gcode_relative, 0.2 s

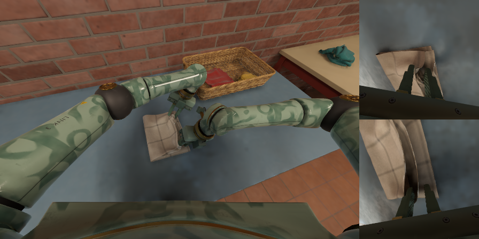R 356 -14 34, 2 47 -88, 23 -86 -46, 22. L 507 34 32, -19 44 -88, -24 -89 -40, 22. Base. Head 0 56. Camera 164 0 496, 56 0 -83, 0 -100 0

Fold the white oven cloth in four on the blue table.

T1 G91 G1 X0.4 Y-4.1 Z2.3 A0.0 B0.1 C-0.2 S21.9
T2 G91 G1 X2.3 Y-4.4 Z1.5
